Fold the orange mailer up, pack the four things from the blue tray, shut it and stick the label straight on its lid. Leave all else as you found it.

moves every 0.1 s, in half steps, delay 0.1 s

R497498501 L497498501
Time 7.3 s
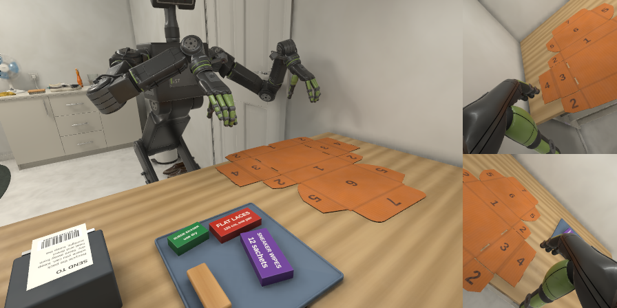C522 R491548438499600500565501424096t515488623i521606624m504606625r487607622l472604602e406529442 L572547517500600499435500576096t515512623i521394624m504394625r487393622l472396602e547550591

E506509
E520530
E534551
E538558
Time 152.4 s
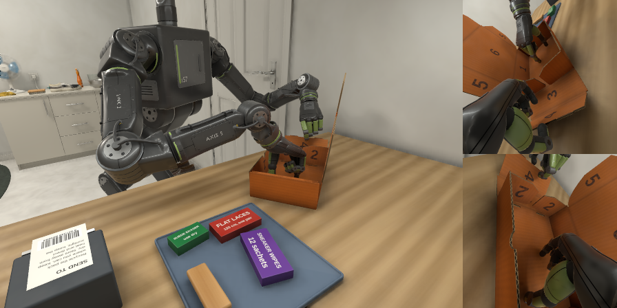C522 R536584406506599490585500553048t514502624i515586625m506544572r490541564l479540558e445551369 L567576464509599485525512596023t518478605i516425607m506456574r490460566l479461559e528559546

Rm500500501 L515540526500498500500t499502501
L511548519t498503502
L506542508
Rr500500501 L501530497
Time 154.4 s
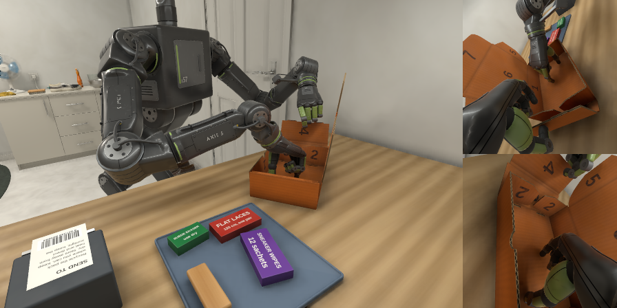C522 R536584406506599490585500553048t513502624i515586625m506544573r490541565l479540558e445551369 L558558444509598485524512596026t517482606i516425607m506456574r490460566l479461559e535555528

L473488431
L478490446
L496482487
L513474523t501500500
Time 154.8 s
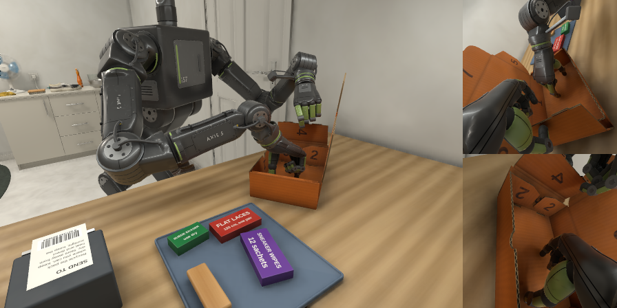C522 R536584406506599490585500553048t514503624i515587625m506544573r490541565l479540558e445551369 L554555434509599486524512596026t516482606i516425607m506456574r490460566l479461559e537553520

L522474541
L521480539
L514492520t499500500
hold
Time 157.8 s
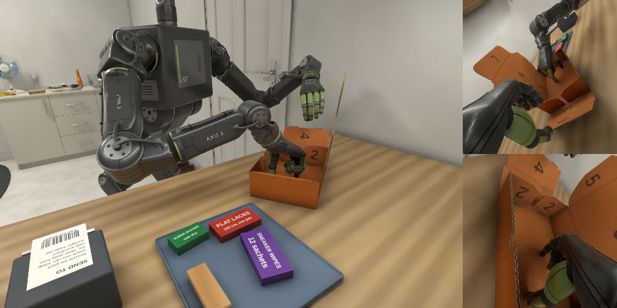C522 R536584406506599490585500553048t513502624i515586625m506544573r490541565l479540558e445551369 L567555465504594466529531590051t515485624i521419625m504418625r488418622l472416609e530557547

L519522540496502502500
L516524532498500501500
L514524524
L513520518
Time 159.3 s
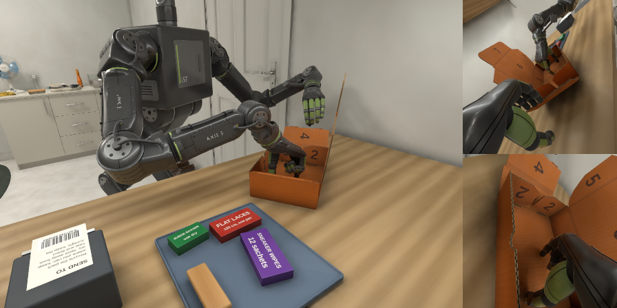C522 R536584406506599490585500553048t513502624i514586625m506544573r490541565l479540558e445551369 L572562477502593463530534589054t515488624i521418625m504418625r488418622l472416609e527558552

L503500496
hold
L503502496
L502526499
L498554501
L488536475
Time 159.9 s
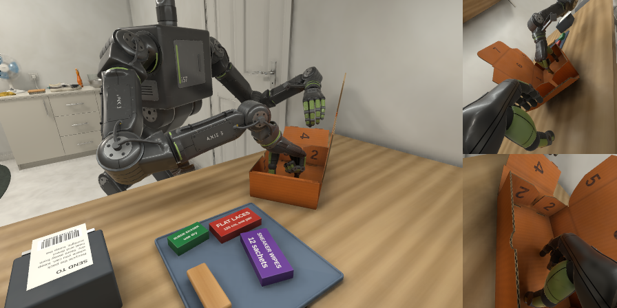C522 R536584406506599490585500553048t513502624i514586625m506544573r490541565l479540558e445551369 L572566477502593463530534589054t515488624i521418625m504418625r488418622l472416609e524559553

L477496442
L472472429m500499501
L474470433m500498501e513504458
L476472436503502501500m500498501
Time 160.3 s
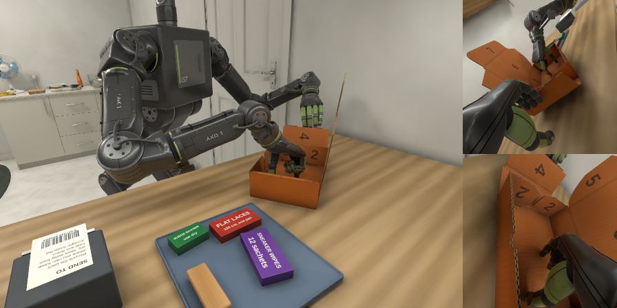C522 R536584406506599490585500553048t513502624i514586625m506544573r490541565l479540558e445551369 L567565467502593463530535589054t515488624i521418625m504419625r488418622l472416609e526561546

L475476434
L473482431
L472488429m500499500
L472498433
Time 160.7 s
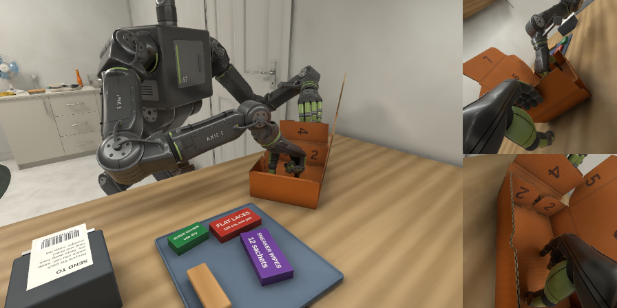C522 R536584406506599490585500553048t513502624i514586625m506544573r490541565l479540558e445551369 L561560453502593464531534589054t515488624i521418625m504419625r488418622l472416609e528561537

L475506439
L479514448
L485520456
L488528466m500501500
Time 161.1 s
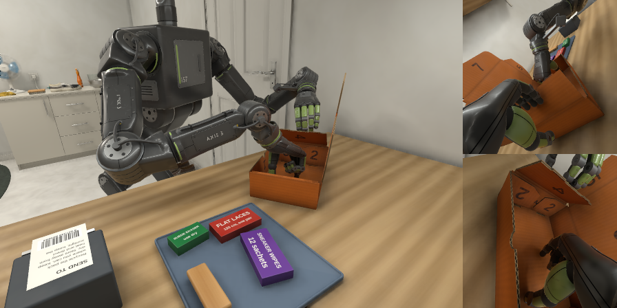C522 R536584406506599490585500553048t513502624i514586625m506544573r490541565l479540558e445551369 L555562441502593464531534589053t515488624i521422625m504418625r488418622l472416609e527563530

L491534473i501495500
L495536480i501495500
L498536487t500498500i501499500m500502500r500503500l500502500
L505530491505500497500t500495500i500503500m500501500
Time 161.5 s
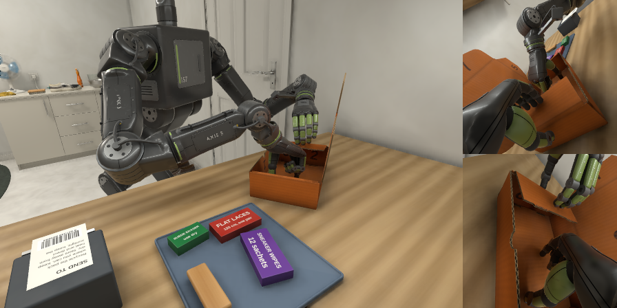C522 R536584406506599490585500553048t513502624i514587625m506544573r490541565l479540558e445551369 L553568436502593463531534589055t515488624i521418625m504419625r488418622l472416609e524565529

L510522493513500496500t500489499i499507500m500502500r500505500l500504500
L511516495515500495500t501485498i499510499m500504499r500505500l500505500
L507516497515498495500t500494500i500505500m500502500
L504516498517498494500i500506500m500503500r500505500l500505500
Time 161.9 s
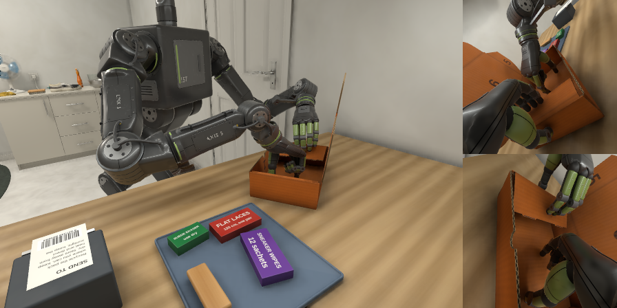C522 R536584406506599490585500553048t513503624i514587625m506544573r490541565l479540558e445551369 L554573436505596471531526591042t516479624i521422625m504421625r488423622l472421609e526563527

L504516498517500494500t499498500i500505500m500502500r500504500l500505500
L504516498515500495500t500497500i500506500m500503500r500504500
L502516499515500495500t500496499m500503500r500504500l500504500
L502516499516500497500t500496499i500504500m500503500
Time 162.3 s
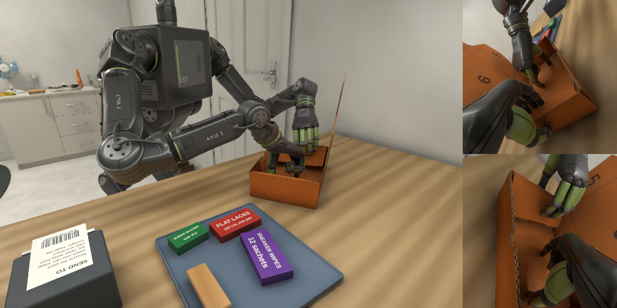C522 R536584406506599490585500553048t513503624i514587625m506544573r490541565l479540558e445551369 L555576436509598483532513594037t515477624i521427625m504424625r488428622l472427609e529561525

L502516499516500497500t500496500i500504500m500503500r500503500l500503500
L504516500513500496500t500497500m500503500r500501500e503498488
L504516500512500497500t500497500i500504500r500501500l500502500
L504514503508500498500t500496500i500504500m500503500r500501500l500503500
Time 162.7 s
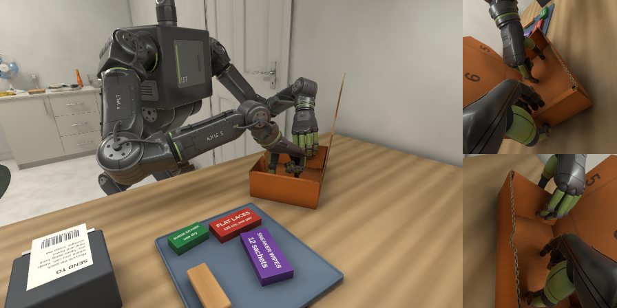C522 R536584406506599490585500553048t513503624i515587625m506544573r490541565l479540558e445551369 L555579437512599493532503595030t515474624i521429625m504428625r488431622l472430609e530561523

L504512505t500496499i500504499
L503514507i500504499m500503500l501503500
L503512510502500499500t500496499i500505499m500503500r500501500l501503500
L502512508508500498500t500496499
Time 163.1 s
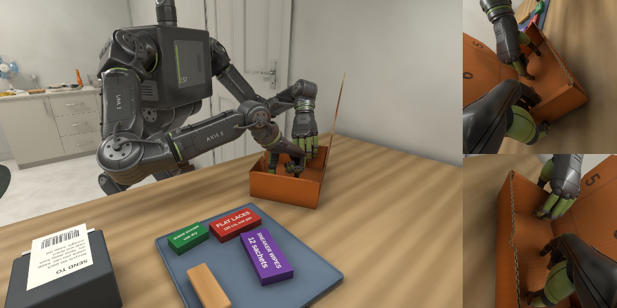C522 R536584406506599490585500553048t513503624i515587625m506544573r490541565l479540558e445551369 L555581438513599495532500595024t515470623i521431625m504430625r487431622l472433609e529561524

L502512504514500497500t501495499i500507499m500504499l500501500
L504514503516500497500t501495499
L504514503513500496500t501494499i500508499r500502499
L504514505510500497500t501493498r500502499
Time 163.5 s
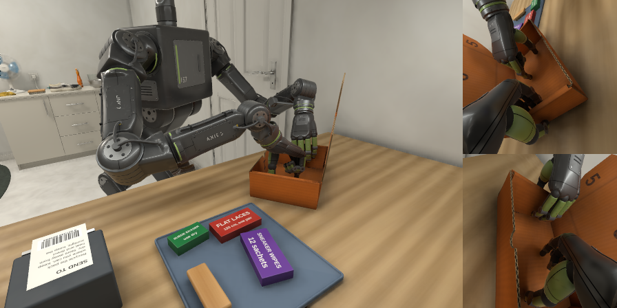C522 R536584406506599490585500553047t513503624i515587625m506544573r490541565l479540558e445551369 L555581438516599502532493594023t515468623i521431625m504430625r487431622l473435609e531559521

Lt501491497i500509498m500504499
L506510508497498504500t501490497
L505504511488498508500t501489497i500510498m500505499
L505500511482500509500t501489497i500511498
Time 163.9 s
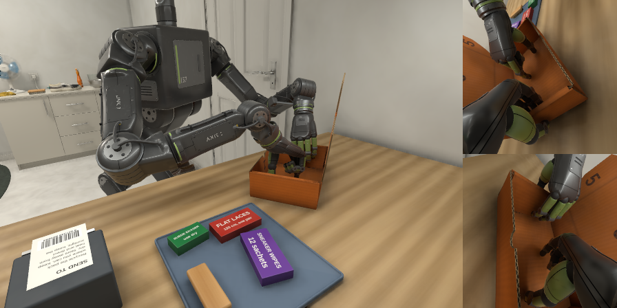C522 R536584406506599490585500553048t514503624i515587625m506544573r490541565l479540558e445551369 L555581438515599500532495595022t515468623i521431625m504430625r487431621l473435609e530560523

L507496510478500509500t502489496i500512497
L506492508478500509500t502489496i499513496m501507498l500502500
L505490506481498507500t502487496i499515496m501509498
L504490505488498503500t502486495i499515496r500503499
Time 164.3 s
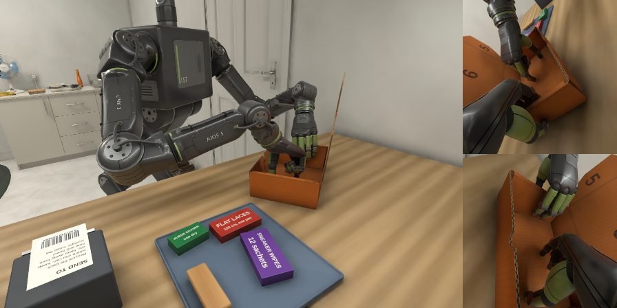C522 R536584406506599491585500553048t514503624i515587625m506544573r490541565l479540558e445551369 L555580439509598485533512594020t515466622i521432625m504430625r487430621l472433610e527563528

Lt503485495m500508498l501504499
Lt503483494i500515496m500509497
Lt503481493i500516496
Lt503483494i499514496m500508497l500503500
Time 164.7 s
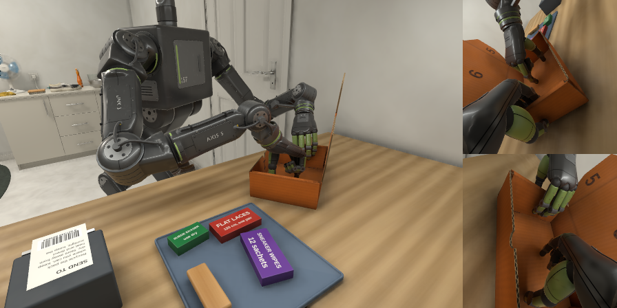C522 R536584406506599491585500553048t514503624i515587625m506544573r490541565l479540558e445551369 L555580439508598482532515593019t515466623i521433625m504432626r487431621l473434609e526563528

L505496502507498497500t501493498i499506499m500503499r500501500l500501500
L504500498521498492500t500501500i500499500m500499500r500499500l500499500
L504504498527498491500
L503508496529500491500
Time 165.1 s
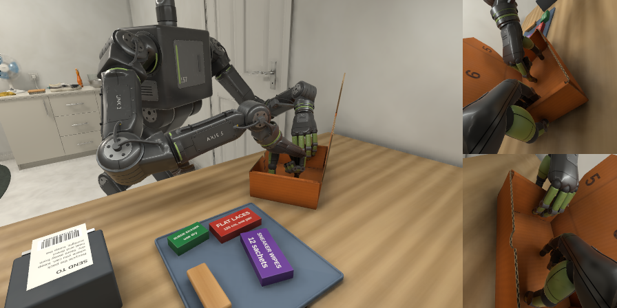C522 R536584406506599490585500553048t514503624i515587625m506544573r490541565l479540558e445551369 L555580439512599491532505594021t515467623i521431626m504430626r487430621l473433609e529561525

L504514498521500492500i500502499
L504516500
L505514502503498501500
Lt501496500i499507499m500504499l500501500
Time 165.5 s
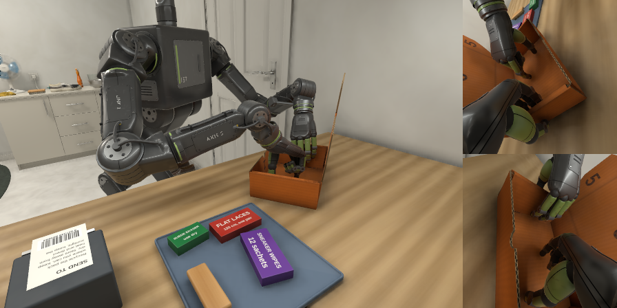C522 R536584406506599490585500553048t513503624i515587625m506544573r490541565l479540558e445551369 L555581439516599501533493594024t515468623i521429626m504428626r487429621l473433609e531560523

Lt502483495i499513497m500508498r501502500
Lt504471488i499520495m500511497r501504500
Lt504471487i500520494m500511496
L506508504504500500500m500511496r500504499l500501500
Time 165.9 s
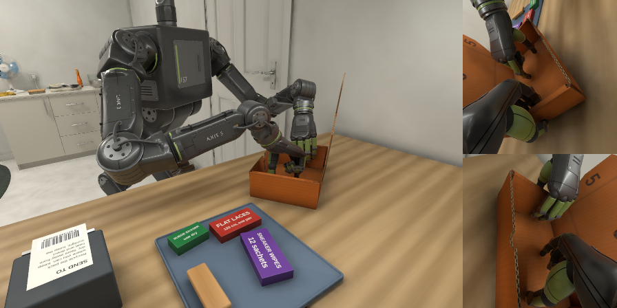C522 R536584406506599490585500553048t513503624i515587625m506544573r490541565l479540558e445551369 L555581439515599501532494594020t515466623i521431625m504430625r488430621l473433609e531560523

L504510500508500498500r500504499
L503508496508500498500i499517495m500509498r500504499l500502500
L500506496r500504500
L500504496498500501500t503477489r500502500l500502500
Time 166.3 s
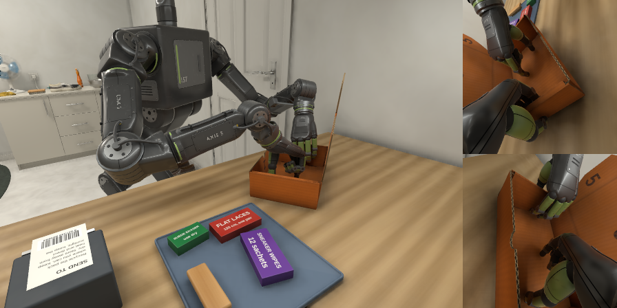C522 R536584406506599490585500553048t513502624i514586625m506544573r490541565l479540558e445551369 L556582440517598505532489594006t516459621i521439623m504437623r488435620l473435609e531559522

L499498494489500505500t503477489i499512496m500505498r500502500l500502500
L500492496481500507500r500502500
L501488497476500510500m501506498l500502500
L500486496473500509500t503477489i499514496m501507498r500503499l500503499
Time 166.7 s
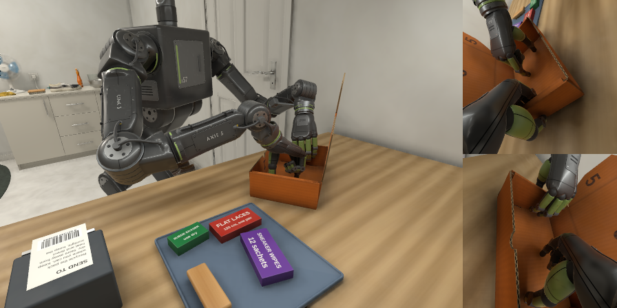C522 R536584406506599490585500553048t513502624i514586625m506544573r490541565l479540558e445551369 L556582440513599497532499595005t515458621i521439624m504437624r488436621l473436610e529561526

L500482496477500507500r500504499
L500482496482500504500t503476488m500507497
L502484495488500503500t504474487i500513495m500508497
R493540495 Lt504473487
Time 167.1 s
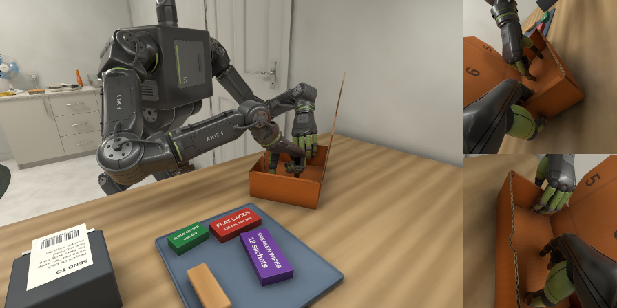C522 R536584406506599491585500553048t514502624i515586625m506544573r490541565l479540558e445551369 L555581440508598483532514594004t515459622i520441625m504439624r487437621l472435609e527563529

L501488493497498499500
L500488496
Lt504472486
hold
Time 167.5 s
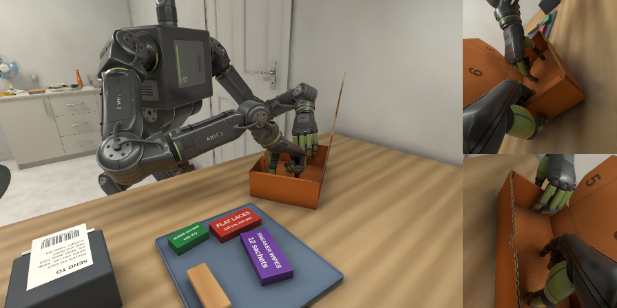C522 R536584406507599491585499553048t513501624i514586625m506544573r490541565l479540558e445551369 L556580440508598482532514594004t515460623i521442625m504440624r487437621l472435609e527563529

L500492496502498499500i499511496
L501500493513498494500l501503499
L500506491521500492500
L498508492522500491500
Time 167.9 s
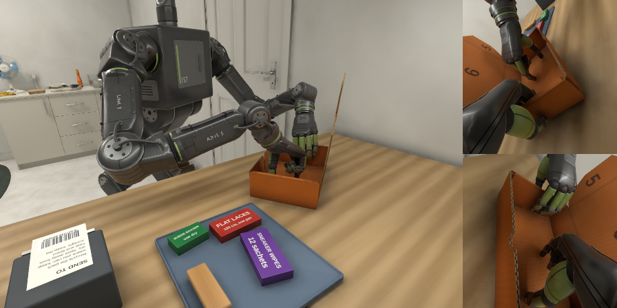C522 R536584406506599490585500553048t513502624i514586625m506544573r490541565l479540558e445551369 L556581440511599490533506594004t515460623i521441625m504440624r487438621l473436609e529561527

L498512492521498492500l500501500
L499516494518498496500
L499518494514500498500t502482492i500507497m500504498r500501500
L500514496504500500500t500497499i500501500m500501500r500500501
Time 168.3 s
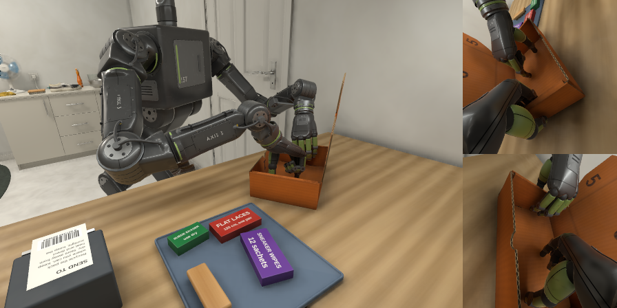C522 R536584406506599490585500553048t513502624i514586625m506544573r490541565l479540558e445551369 L556581439516599502532493594004t515460623i521442624m504440623r488438621l473437609e531559523

L499508498497498504500t500501500i500498501m500498501r500498500l500498500
L500502500492498506500t500503500i500495501m500495501r500495500l500496500
L503496501491500504500t500506500i500494500m500493501r500494500l500495500
L503488501t501508500i500495500r500498500
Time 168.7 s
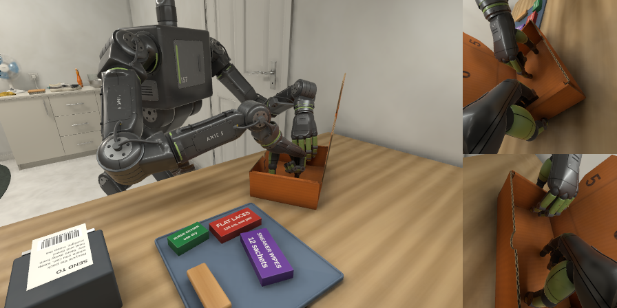C522 R536584406506599490585500553048t513502624i514586625m506544573r490541565l479540558e445551369 L555581439513599496532499595013t514465623i521438625m504436624r487434621l473434609e530560525

L502486499t501508501m500499501r500500501
L502492499t500505501i500498500
Lt500502501m500501500
Li500499500
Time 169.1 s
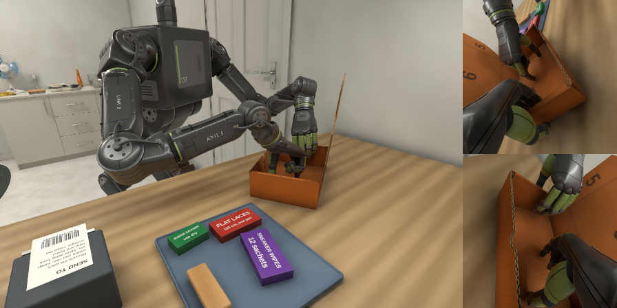C522 R536584406506599490585500553048t513502624i514586625m506544573r490541565l479540558e445551369 L555578439513599496532499595023t515472624i521434625m504434625r487433622l473432609e531560525

Lr500499500
hold
hold
L502502499
Ll499499500
L502502499
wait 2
L503470496e504494489
L503440496498500501500
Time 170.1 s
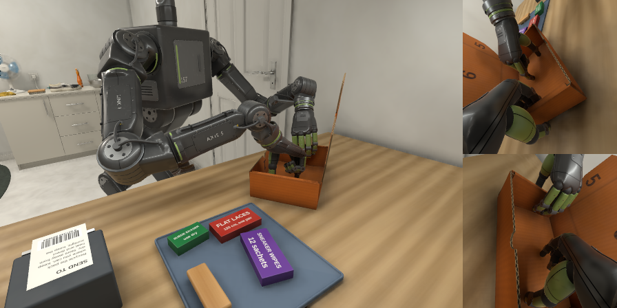C522 R536584406506599490585500553048t513502624i514586625m506544573r490541565l479540558e445551369 L555576440513599496532500595023t515472624i521434625m504434625r487433622l472431609e531559524

L502434495
L504444498502502504500
L512466510506506513500
L518488518507510519500
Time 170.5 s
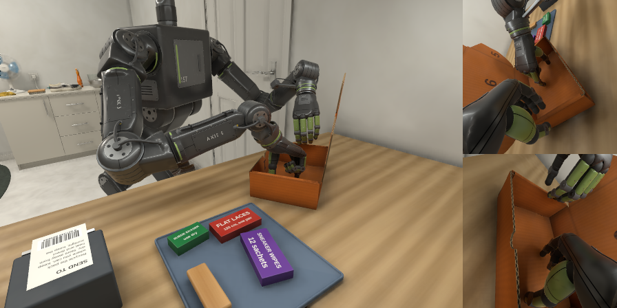C522 R536584406506599490585500553048t513502624i514586625m506544573r490541565l479540558e445551369 L556564440509600497534500594023t515472624i521434625m504434625r487433622l472431609e536554521

L515506517505508515500
L506516508503502505500
L503520501
L502518499
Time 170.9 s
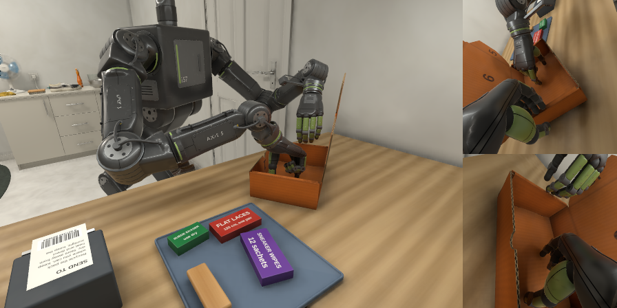C522 R536584406506599490585500553048t513502624i514586625m506544573r490541565l479540558e445551369 L557566443503600498537501593023t515472624i521435625m504434625r487433622l472431609e536554522

L503524501
L505530502i500499501
Li500498502
Li500497502m500499501
